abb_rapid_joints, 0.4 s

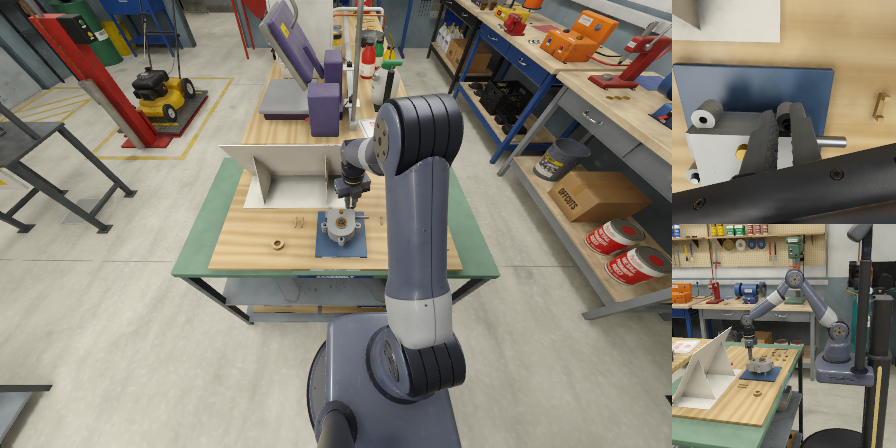R joints -12 44 80 0 56 -7, 541 101 98, -1 0 -100, 32 -95 0, 14. Torso joints 539. Base. Head 0 54. Camera 14 154 714, 58 0 -81, 0 -100 0
MoveAbsJ [-11.8,44.1,80.2,0.1,56.1,-7.1], vmax, fine, tool0;
g_MoveTo 14.0;
Set_torso [538.7];
Set_base [0.0,0.0,0.0];
Set_head [0.1,54.3];

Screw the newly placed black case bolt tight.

MoveAbsJ [-11.2,43.9,80.6,0.0,55.7,29.5], vmax, fine, tool0;
g_MoveTo 0.0;
